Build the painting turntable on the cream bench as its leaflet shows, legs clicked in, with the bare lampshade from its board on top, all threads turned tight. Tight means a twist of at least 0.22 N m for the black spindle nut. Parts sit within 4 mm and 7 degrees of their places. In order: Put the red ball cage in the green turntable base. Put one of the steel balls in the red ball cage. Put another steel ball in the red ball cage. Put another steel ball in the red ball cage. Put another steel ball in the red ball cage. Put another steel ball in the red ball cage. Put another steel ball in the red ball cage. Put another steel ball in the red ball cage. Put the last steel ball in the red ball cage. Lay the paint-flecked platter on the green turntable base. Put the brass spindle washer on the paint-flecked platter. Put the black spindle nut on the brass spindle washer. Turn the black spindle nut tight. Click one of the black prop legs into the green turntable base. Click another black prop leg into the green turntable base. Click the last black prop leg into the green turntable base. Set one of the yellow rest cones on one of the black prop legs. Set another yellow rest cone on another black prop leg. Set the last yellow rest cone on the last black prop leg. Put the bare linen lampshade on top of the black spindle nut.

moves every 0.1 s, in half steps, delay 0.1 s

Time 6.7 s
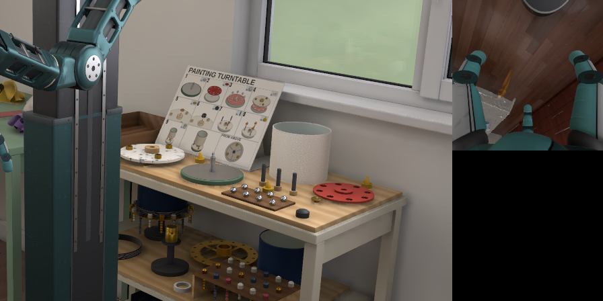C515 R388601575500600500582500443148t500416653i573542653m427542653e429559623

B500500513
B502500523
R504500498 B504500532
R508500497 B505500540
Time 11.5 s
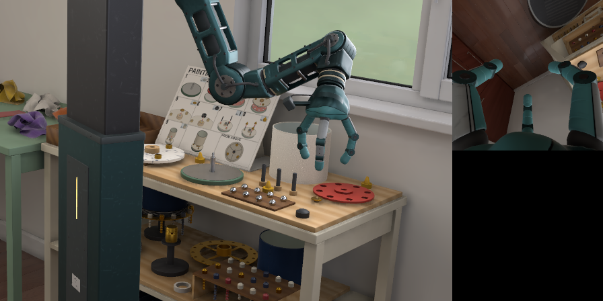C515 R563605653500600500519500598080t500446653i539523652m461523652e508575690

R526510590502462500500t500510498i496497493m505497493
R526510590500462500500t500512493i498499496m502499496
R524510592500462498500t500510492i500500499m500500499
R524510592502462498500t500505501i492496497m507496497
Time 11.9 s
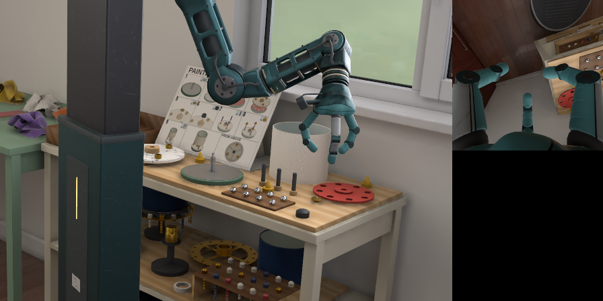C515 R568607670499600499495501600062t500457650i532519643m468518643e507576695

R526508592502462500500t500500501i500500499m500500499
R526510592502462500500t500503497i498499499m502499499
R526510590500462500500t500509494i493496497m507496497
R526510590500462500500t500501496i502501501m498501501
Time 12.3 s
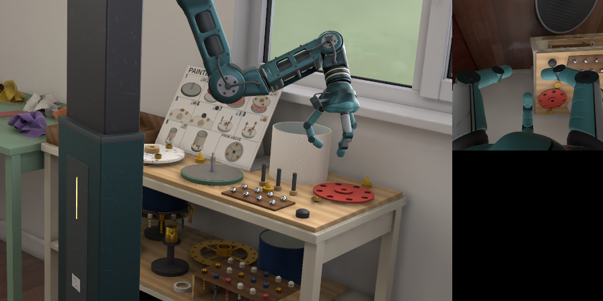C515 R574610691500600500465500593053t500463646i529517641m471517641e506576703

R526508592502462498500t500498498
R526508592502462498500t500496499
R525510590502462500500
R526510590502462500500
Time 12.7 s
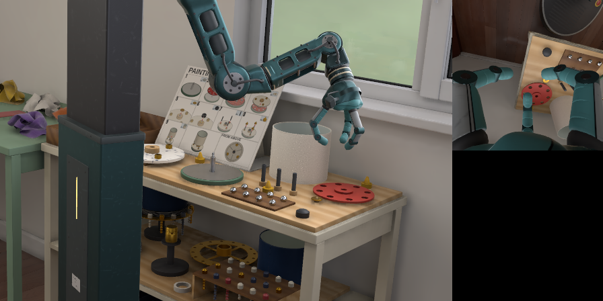C515 R579612711500600499440501580055t500463643i531518642m469518642e509574709

R526510592502462500500
R526510592500462498500
R524512592500460498500
R525510590502460500500
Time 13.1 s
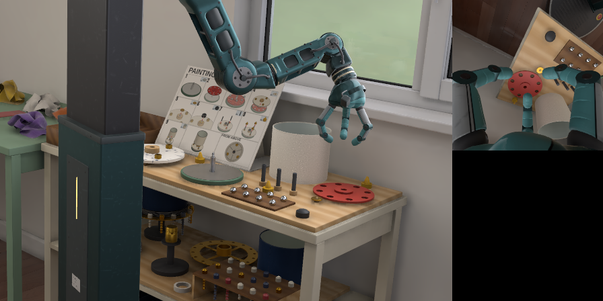C515 R584614727500600499423500563056t500463643i531518642m469518642e511572714

R526510590502462500500
R526512590502462498500
R526514592502462498500
R526514590500462500500
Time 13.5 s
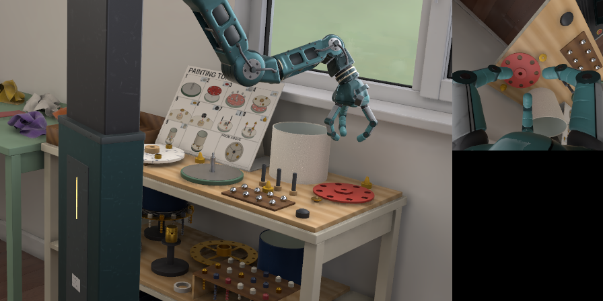C515 R590616749500600500407500536056t500463643i531518642m469518642e518566723

R525516588500464500500
R521518577502468498500
R515520553502478498500
R508518529502488498500
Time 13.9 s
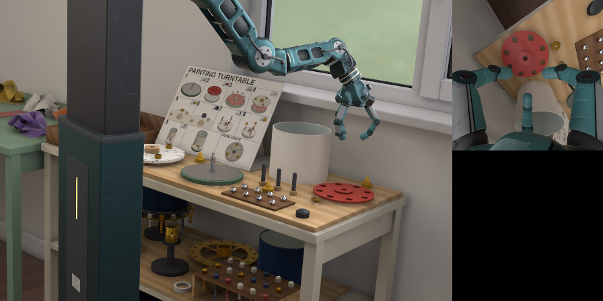C515 R594620764500600499401500514056t500463643i531518642m469518642e522560730

R503512510
hold
R500500498500500500500
hold
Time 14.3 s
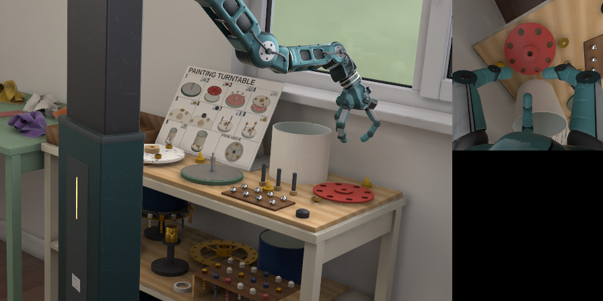C515 R596622768500600500400500508056t500463643i531518642m469518642e524558732

hold
hold
R500508500e500508500
R500522500e500522500
R500538500e500536500
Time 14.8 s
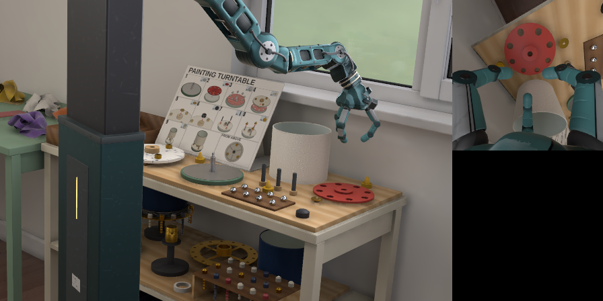C515 R596623768500600500400500508056t500463643i531518642m469518642e524560732

R502548500e500542500
R502556500e502544500
R500554500e500544500
R498546500e500544500
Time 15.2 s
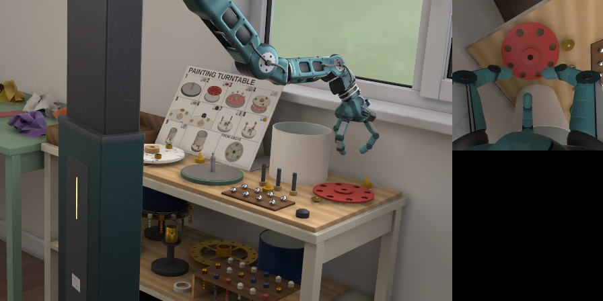C515 R596632768500600500400500508056t500463643i531518642m469518642e524566732

R500540500e498544500
R500540500e500544500
R500542500e500544500
R500544500e500544500
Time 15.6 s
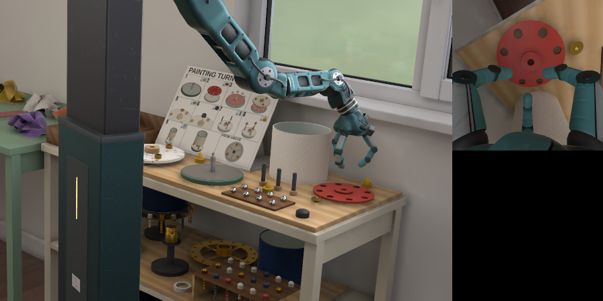C515 R596643768500600500400500508056t500463643i531518642m469518642e524578732

R500540500e500544500
R500528500e498544498
R500514500e498528498
hold
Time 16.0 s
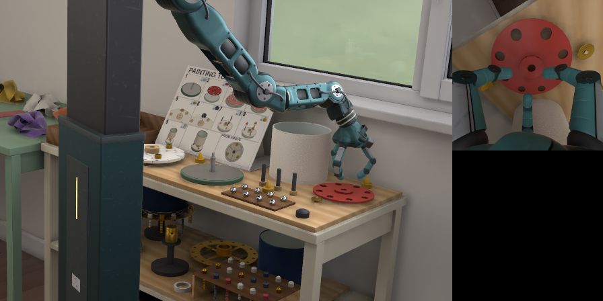C515 R596650768500600500400500508056t500463643i531518642m469518642e524585732

hold
hold
R500500500
R500502500
R496516494
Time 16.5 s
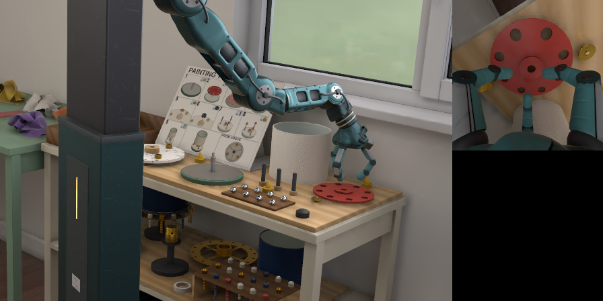C515 R596650768500600500400500508056t500463643i531518642m469518642e524586732

R493532488
R495544488
R498544492t500502498i499499497m501499497
R500532498t500506494i496498494m504498494
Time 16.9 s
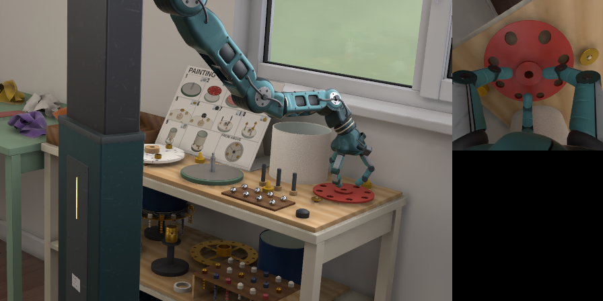C515 R595657766500600500400500508056t500463642i531518642m469518642e524587731

R500516500
Rt500503496i496498497m504498497
Ri501500500m504498499
Rm499500500
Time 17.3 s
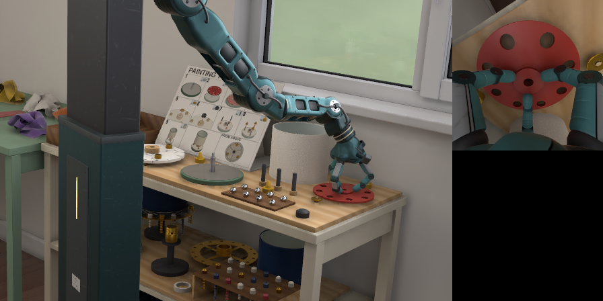C515 R595660766500600500400500508047t500469637i528516637m472516637e524586732

Rt500502500
Rt500503500
Rt500499501m501500500
Rt500501500i495497498m505497498
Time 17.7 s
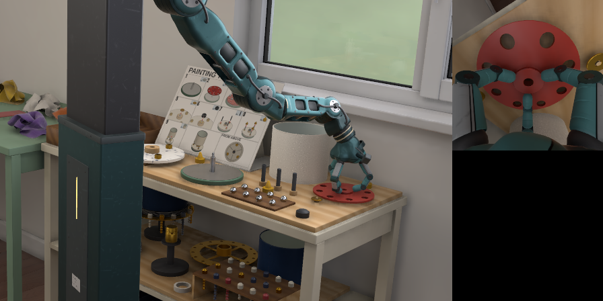C515 R595660766500600500400500508047t500470637i529517637m472516637e524586732

Rt500504498i491495496m509495495
Rt500502499i494497498m506496497
Rt500503498i494496497
R500498500t500504498i493496497m507496496
R500492500i492495497m508495496
R500476500t500505498i491495496m509495496
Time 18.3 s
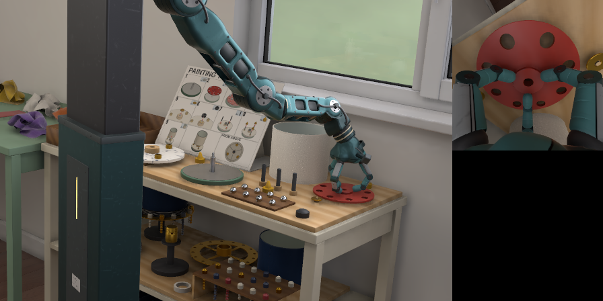C515 R595660766500600500400500508047t500469637i528516637m473516637e524586732

R500456500m510494495
R496436498t500506497i490494495
R486424497t500507497i489494494m511494494
R457430489m512493494
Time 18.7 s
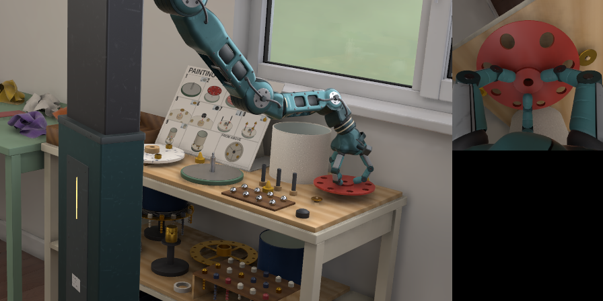C515 R594650766500600500400500508047t500469637i528516637m473516637e521589730

R423444483
R399460476
R389470473
R387480473
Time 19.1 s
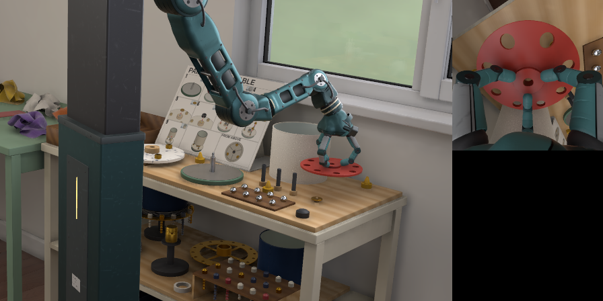C515 R578639762501600500400501508046t500469637i528516637m473516637e507600723

R387486475
R385490481
R384492489
R385492505500498502500
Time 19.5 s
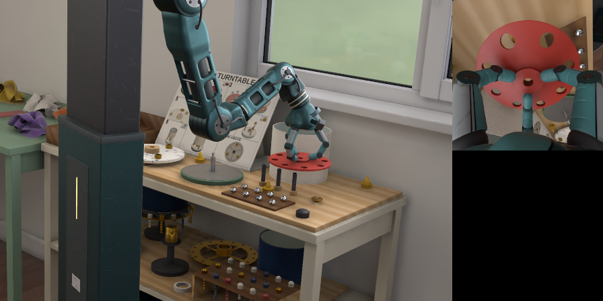C515 R557636758501600500400501508046t500469637i528516637m473516637e495605717

R386494521
R391496539
R398498556
R407500570
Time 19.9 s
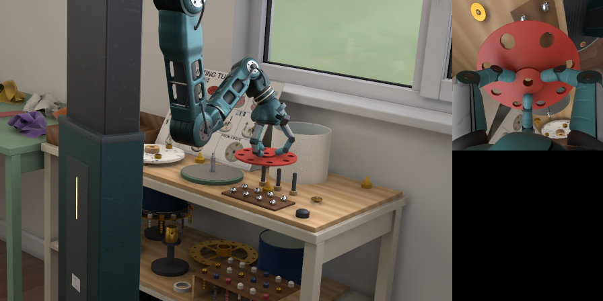C515 R532635763501600500400501507046t500469637i528516637m473516637e484608714

R413502579
R417502583
R417504583
R419508581
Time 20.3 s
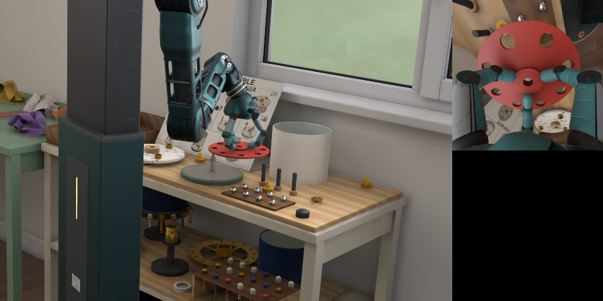C515 R516635776501600500400501508046t500469637i528516637m473516637e482606721

R425512574
R447516553
R470520530
R489514511
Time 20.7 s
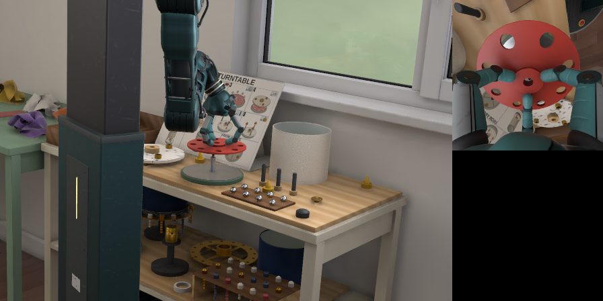C515 R501637791501600500400501508046t500469637i528516637m473516637e478603731

hold
hold
hold
R500500500
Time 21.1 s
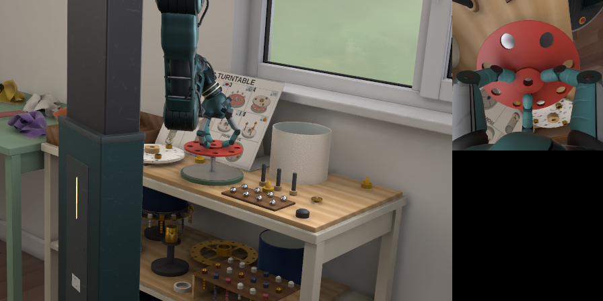C515 R499639793500600500400500508046t500469637i528516637m473516637e478603732

R500504500
R502512502
R502518504
R500522502
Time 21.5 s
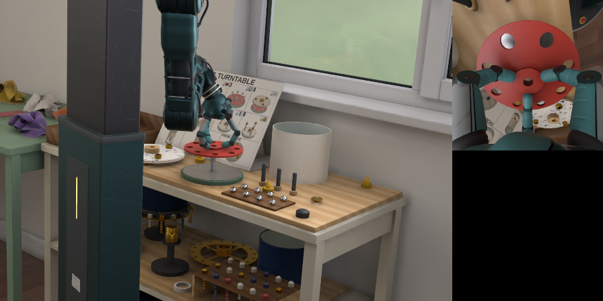C515 R499641793500600500400500507046t500469637i528516637m473516637e478603731

R500522500
R500520500
R500524498
R500534498
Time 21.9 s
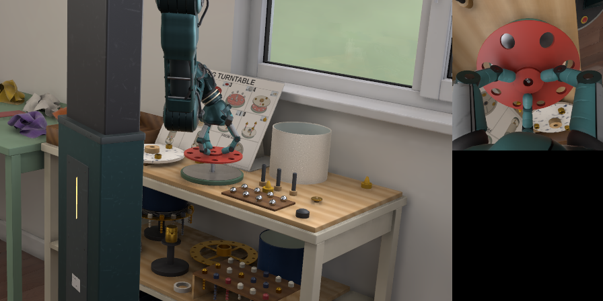C515 R500646793500600500400500508046t500469637i528516637m473516637e478603730

R500540500
R500536502
R500528500
R500520500500500500500
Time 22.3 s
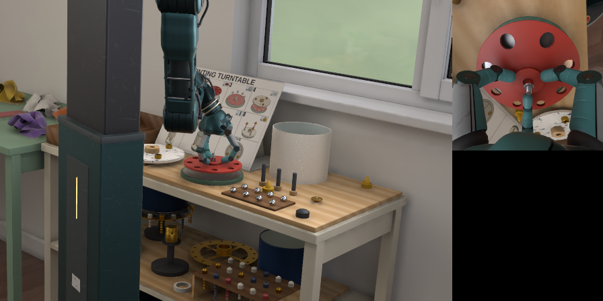C515 R500653793500600500400500507046t500469637i528516637m473516637e478604729

R500512500
R500504500
hold
hold
Rt500504498i493496497m506496497
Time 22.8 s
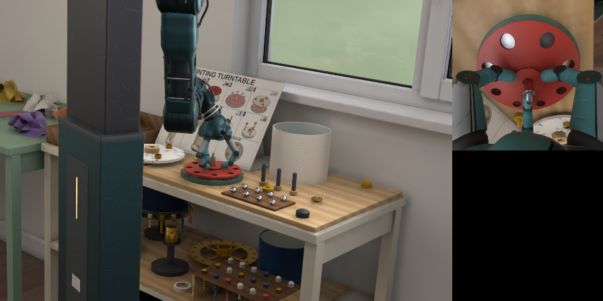C515 R500656793500600500400500507046t500469637i528516637m473516637e478604729

Rt500501500i499500500m501500500
R500498500t500499500i501500501m499500500
R500496500t500498503i502501503m498501501
R500496500t500497504i503502504m497501502
R500494500m496502505
R500482498t500498501
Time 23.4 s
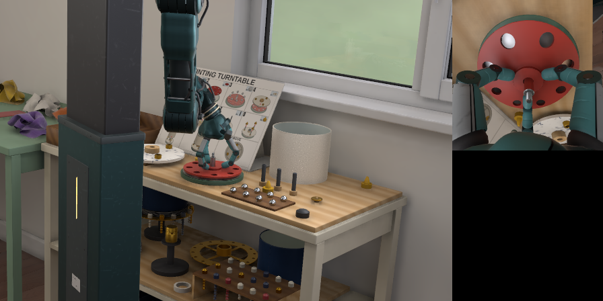C515 R500655793500600500400500508053t500466641i531518641m470517639e478604729

R506466498500498500500t500501498i497498496m503498497
R530460494500492500500t500509495i492496495m509495495
R557462489500486500500t500512496i490494496m510494496
R581476481500480500500t500509497i491495498m509495498
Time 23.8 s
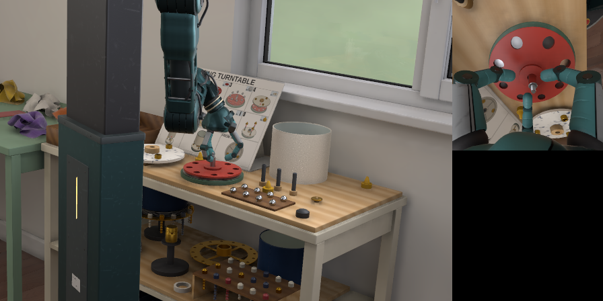C515 R505648792500600500400500502039t500473637i525514637m476514637e480604728

R594488474500478500500t500503499i495497499m505497499
R587496455500474500500t500501500i495497500m505497500
R568498438500472500500t500504500
R537502414500472498500t500504499i498499499m502499499
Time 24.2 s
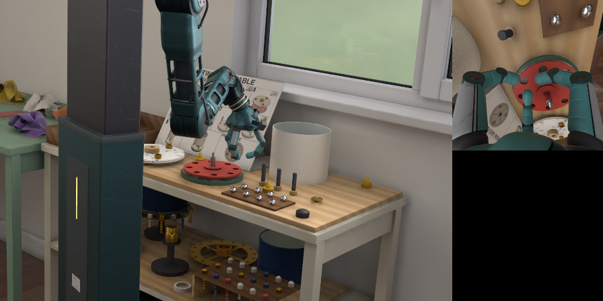C515 R523646784499600500401499484026t500478636i518511637m482510637e484606721

R510506400500474498500t500501500i498499500m501499500
R496522404500476500500i498499499m502499499
R493536419500480500500t500502498i494497497m506497497
R495544450500488500500t500501500i499499500m501499500
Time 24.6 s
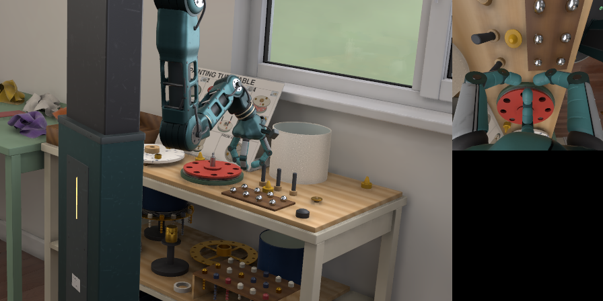C515 R524649766500600500405500469022t500479636i516509636m484509636e479609706

R497542478i501501501m498501501
R500526494m497502502
R500510500
hold
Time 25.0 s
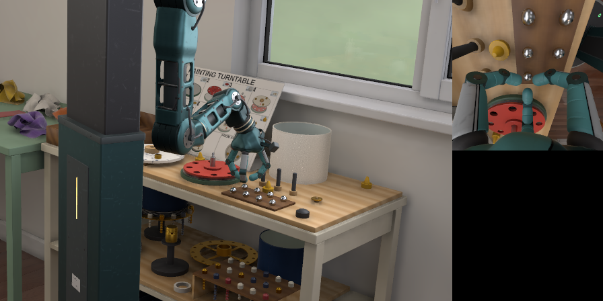C515 R523656761500600500406500465021t500480636i516509636m484509636e476610698

hold
R500508500
R500518500t500503500i498499500m502499500
R500524498t500505500i496498500m504498500
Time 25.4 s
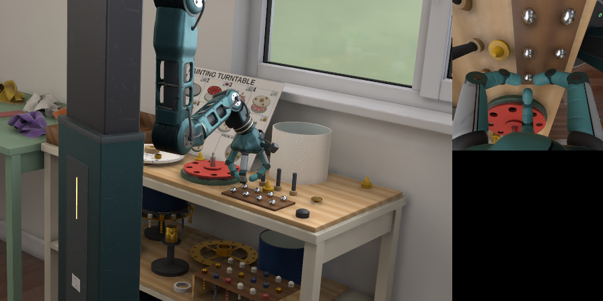C515 R523657761500600500406500465022t500481636i517510636m484509636e476610698

R500524500t500505500
R500514500t500504500i496497500m504498500
Rt500504500i496498500m504498500
Rt500502498i495497497m505497497
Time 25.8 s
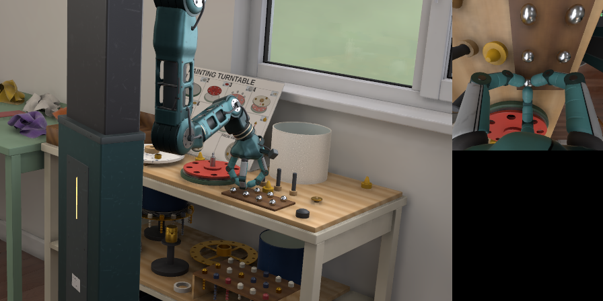C515 R523661761500600500406500465014t500485637i513508637m487508637e475610698

R500498500t500503497i494497495m506497495
R500482500i493496494
R498458504m507496494
R487430519t500505496i492496494
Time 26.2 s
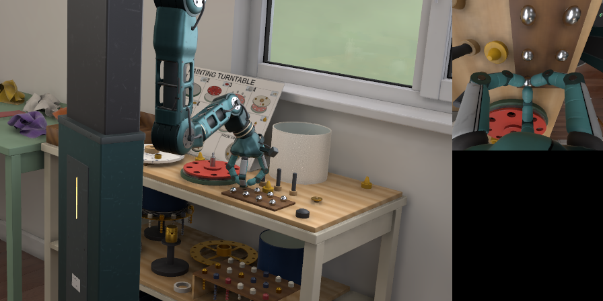C515 R523657762500600500406500465013t500485636i513508637m487507637e475610698

R470416534m508495494
R450424557i491495493m509495493
R437446574t500506496
R429468586500500500500i490494492m510494492
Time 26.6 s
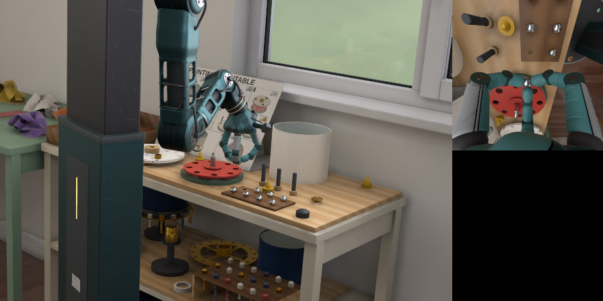C515 R516643770500600500406500465013t500485636i513508637m487507637e478609704

R424484587t500507495i489494491
R422496589i488493491m511493491
R422506589
R427522586t500508494i487492489m513493490
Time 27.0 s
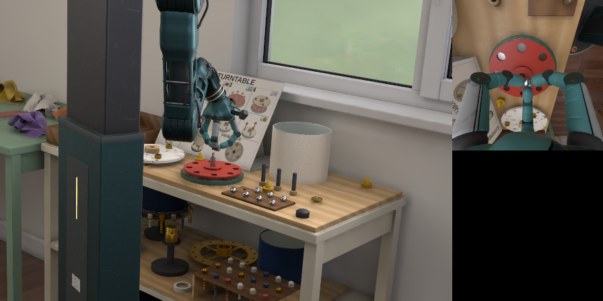C515 R500640788501600500406501465013t500485636i513508637m487507637e478607719

R433538580
R448558561t500509493i486492488m514492488
R466568538
R483558517t500510493i485491487m515491487
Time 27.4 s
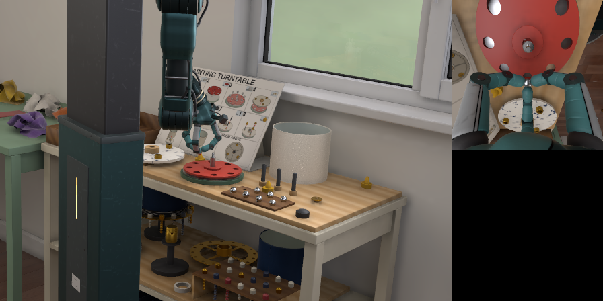C515 R487650803501600499406500465013t500485636i513508637m487507637e474603732

R496538506
R502518498t500511492i483490486m516491486
hold
Rt500512491i482490484m517490485
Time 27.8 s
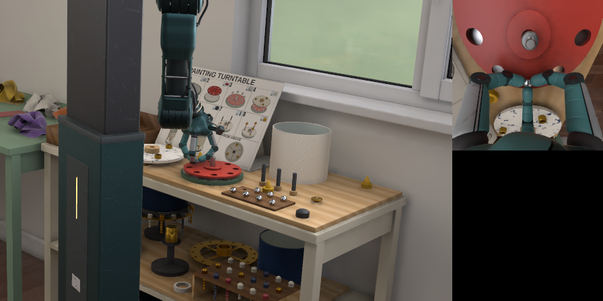C515 R486656804500600500406500465013t500485636i513508637m487507636e474602733

R500500500t500513491m518490484
Ri481489483m519489484
R498500500
Rt500511492i485491487m515491487
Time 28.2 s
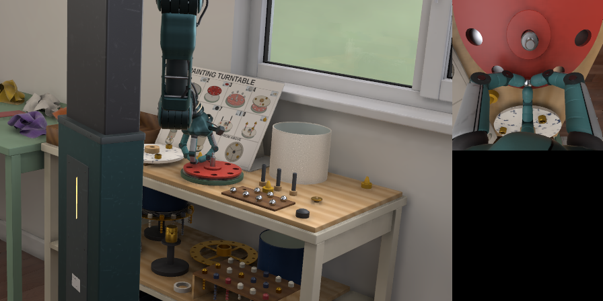C515 R486657805500600500406500465013t500485636i513508637m487507637e474603732

R498498502t500504497i494497496m506497496
Rt500499500i501500500m499500500
R500498500t500498500m499501500
R500494498t500497500i502501500m498501500
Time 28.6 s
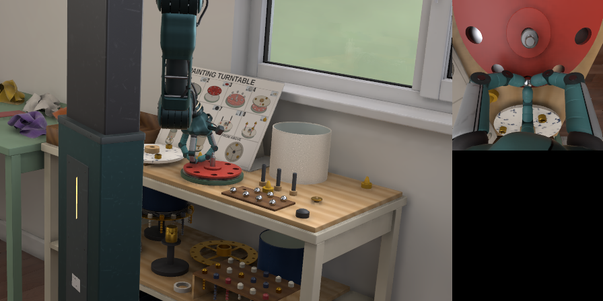C515 R486656805500600500406500465014t500485636i513508637m487508637e473602733

R500480498t500496500i504502500m496502500
R502462494
R513444477500502500500i502501500
R527436452500504500500
